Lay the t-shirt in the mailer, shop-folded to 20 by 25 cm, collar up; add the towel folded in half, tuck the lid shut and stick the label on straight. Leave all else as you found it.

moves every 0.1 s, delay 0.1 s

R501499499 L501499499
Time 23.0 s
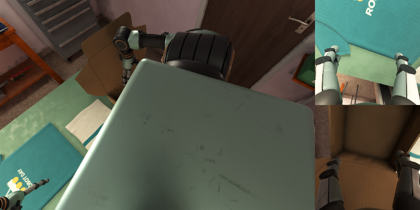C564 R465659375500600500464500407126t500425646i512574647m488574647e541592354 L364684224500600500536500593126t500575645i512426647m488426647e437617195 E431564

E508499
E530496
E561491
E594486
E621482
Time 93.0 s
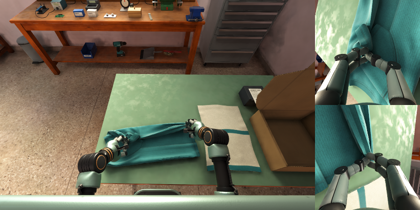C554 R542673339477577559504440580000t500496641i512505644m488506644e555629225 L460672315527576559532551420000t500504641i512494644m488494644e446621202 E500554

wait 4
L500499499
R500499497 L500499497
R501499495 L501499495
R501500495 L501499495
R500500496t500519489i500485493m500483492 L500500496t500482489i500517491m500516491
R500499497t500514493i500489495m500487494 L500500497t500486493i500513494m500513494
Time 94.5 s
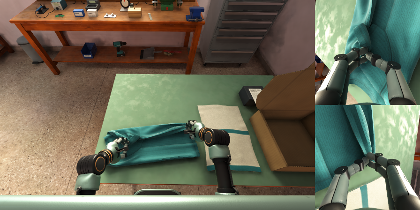C554 R543673336477579556503443582000t500494643i512507645m488507645e555628224 L460672313528577557531549419000t500506642i512492645m488493645e446620200 E500554

R500499499496499500500t500486502i500512501m500511501 L500499500498501500500t500514503i500489501m500489501
R501499498495499499500t500493501i500507500m500507500 L500499499497501499500t500507501i500494501m500493501
R500499498494499499500i500504500m500504500 L500498497496502499500m500496500
R500499496493499499500 L500498495496502500500i500499500
R500499494492499499500 L500499493495502499500
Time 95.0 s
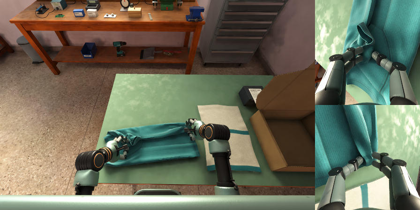C554 R543673336477585548500451587020t500481645i512518646m488518646e555629228 L460671312530580551529544415020t500519646i512482647m488482647e444622202 E500554

R501499493491498499500 L500499491494503499500
R501499491490497499500 L500498490493504499500
R501499490489497499500 L500499489492503499500
R500500490489498499500 L500499489492503499500
R501500490489498499500 L500499488493503499500
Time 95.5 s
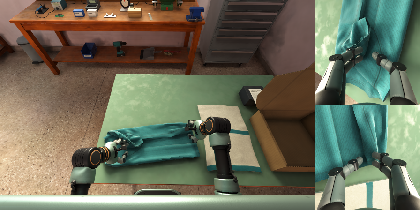C554 R543673331477592531496468594021t500481645i512518646m488518647e556629233 L460671307534586539525532409020t500520646i512482647m488482647e440622204 E500554

R501499490490498499500 L500498489494503499500
R501499492492498499500 L500498490495503499500
R501500492494499499500 L500498492496502500500
R502499493t500499500i500501500m500501500 L500498493497501500500t500501500i500499500m500499500
R503495495499500500500 L498495495
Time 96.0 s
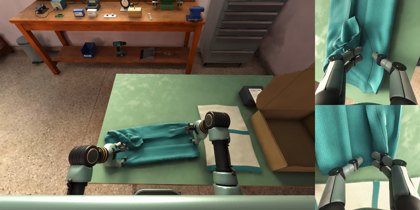C554 R544673326478596516493482598021t500481645i512518646m488518647e556630238 L460671301536589529521522405020t500520646i512482647m488482647e437623205 E500554

R504491496t500496500i500504500m500504500 L494490496501500500500t500504500i500496500m500496500
R506485497 L490484497
R508481497t500496500i500504500m500504500 L487480497502499500500i500496500m500496500
R510480498t500496500i500505500m500505500 L484480498502499500500t500504500i500495500m500495500
R511481498t500496500 L481482499
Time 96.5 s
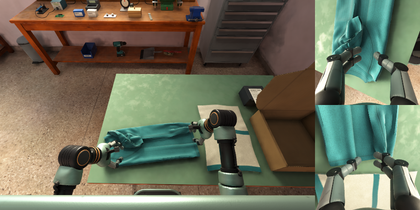C554 R547667324478596516493482598029t500476646i512522646m488522647e559630238 L455663300536588531522524405028t500523646i512478647m488478647e427621204 E500554

R513483499500500499500t500495500i500505500m500505500 L478485500500500502500t500505500i500495500m500495500
R516485500500500497500 L474488500500500504500m500497500
R519487501500500496500t500495500i500505500m500505500 L469490501500500506500t500505500i500495500m500495500
R522488502500500494500 L463491502499500509500i500497500m500497500
R524489503501500493500t500495500i500505500m500505500 L459493503499500511500t500505500i500495500m500495500
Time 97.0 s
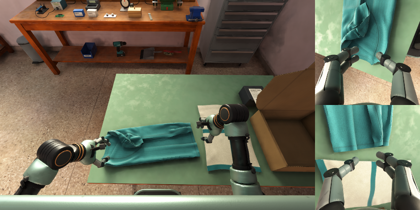C554 R556658325483597516492483598042t500470646i512529647m488529647e569629241 L440657300529591531520525405041t500530646i512472647m488472647e395609209 E500554

R524490503501500492500 L459494504499500511500i500496500m500496500
R516494501 L473496503499500508500
R507497500 L490498500
hold
hold
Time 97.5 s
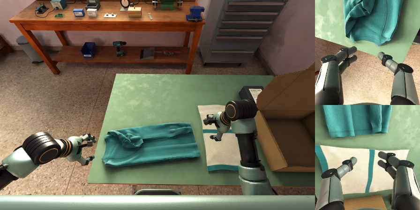C554 R564655326491598516491483598049t500466646i512533647m488533647e577627243 L426655302517594529517526405049t500533646i512467647m488467647e373589219 E500554

hold
hold
R500500499 L505501505t500499500i500501500m500501500
L511502510499500500500t500498500i500502500m500502500
L515502512498501501500t500496499i500503499m500503499
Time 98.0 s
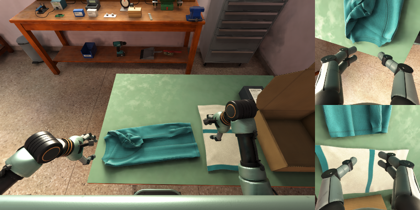C554 R564655326491598516491483598049t500466646i512533647m488533647e577627243 L428656303517594529517526405049t500533646i512467647m488467647e376594218 E500554

L516502512497501501500t500497500i500503500m500503500
L516503513t500495499i500504499m500504499
L516503513498500501500t500499500i500502500m500502500
L515503512497500501500t500495499i500503500m500503500
L515502512t500499501i500501501m500501501
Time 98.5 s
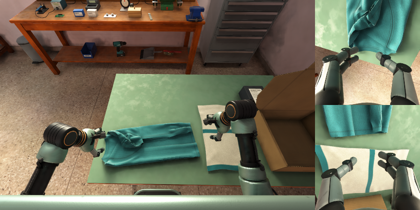C554 R564655326491598516491483598049t500466646i512533647m488533647e576628243 L436658311516596524516522404040t500529645i512471646m488471646e405619221 E500554

R500499499 L515502513498501500500t500496500i500503500m500503500
L515503512498501501500t500500501i500502500m500502500
L515503512498500501500t500496499i500503499m500503499
L515503512498500500500t500499500i500502500m500502500
L515502513498501500500t500497499
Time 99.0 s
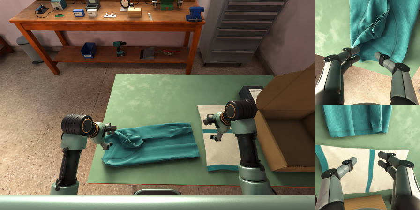C554 R564655326491598517491483598049t500466646i512533647m488533647e576628243 L444660318516597520515518403033t500525645i512474646m488474646e428628230 E500554

L514502513498501501500t500500501
L514502513498500501500t500497500i500502500m500502500
L514502512498500500500t500492498i500506499m500506499
L510501507t500498500i500501500m500501500
L503500501499500500500t500502500
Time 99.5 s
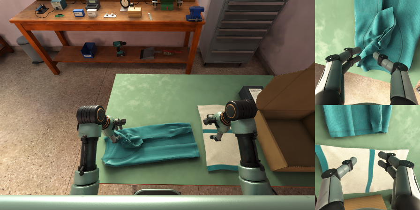C554 R564655326491598517491483598049t500466646i512533647m488533647e576628243 L452661325516597516514514402025t500520644i512478646m488478646e443630240 E500554

hold
L499499499
hold
hold
L505504504502500497500
L510509508503500495500
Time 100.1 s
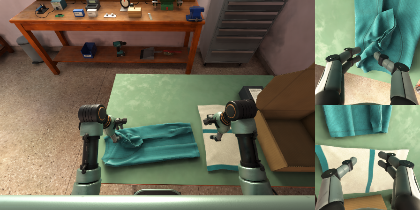C554 R564655326491598517491483598049t500466646i512533647m488533647e576628243 L452661325516598515514513402029t500524645i512477646m488477646e444629241 E500554

L511511509503499494500
L510509507503499495500
L509509505502500496500
L507509502
L505509500501500499500
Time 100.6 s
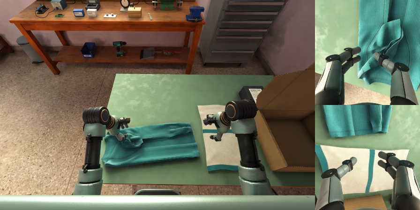C554 R564655326491598517491483598049t500466646i512533647m488533647e576628243 L458667329524595519516516402029t500524645i512477646m488477646e445629241 E500554

L503509498
L502508497
L502506496
L502503495500500499500
L501500494
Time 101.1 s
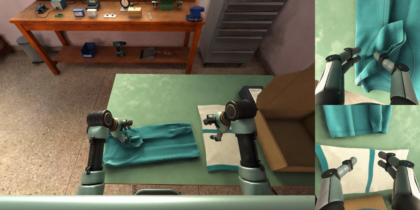C554 R564655326491598517491483598049t500466646i512533647m488533647e576628243 L460671329525595520516516403029t500524645i512477646m488477646e447629239 E500554

L501499491501500498500
L501499488501500497500
L501499486500500497500
L501500485500500496500
L501500484501500496500
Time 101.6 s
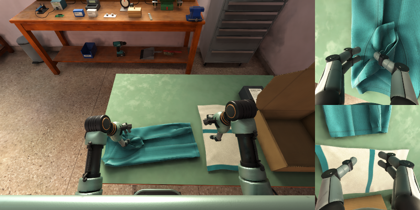C554 R564655326491598517491483598049t500466646i512533647m488533647e576628243 L461672324529594520516516403029t500524645i512477646m488477646e445629233 E500554

L500500484501500496500
L500499485500500497500
L501499485500500498500
L502499486500500498500
L501500486500500498500
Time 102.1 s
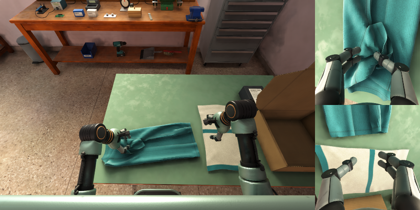C554 R564655326491598516491483598049t500466646i512533647m488533647e576628243 L461672316534592521517516403029t500524645i512477646m488477646e442629225 E500554

L501500486
L501501485500500499500
L501500485
L501500486500500499500
L502501487
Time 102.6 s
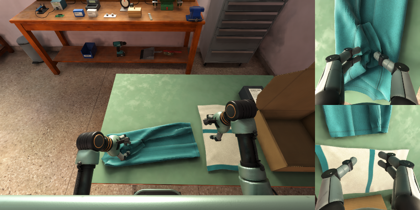C554 R564655326491598516491483598049t500466646i512533647m488533647e576628243 L462672309536591521518516403030t500524645i512477646m488477646e441627217 E500554

L501501489500500499500
L500500491
L499499493
L497495496502500500500
L494490497503499500500
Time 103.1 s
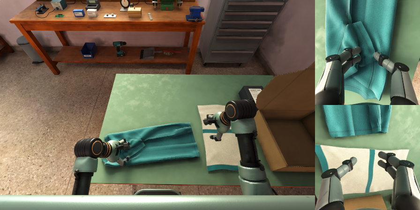C554 R564655326491598516491483598049t500466646i512533647m488533647e576628243 L463673303537590521518515403030t500524645i512477646m488477646e441625212 E500554

L490484497504498500500
L485480497505498500500
L482479498505498500500
L480480499504498501500
L477483500503498502500
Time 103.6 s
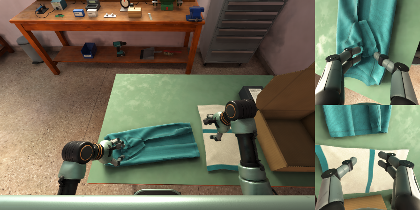C554 R564655326491598517491483598049t500466646i512533647m488533647e576628243 L456664303536589529521523405030t500524645i512477646m488477646e427623207 E500554

L473486502502499504500
L468489504502500506500
L462490506501499509500
L457491508500499511500
L458491509500500512500
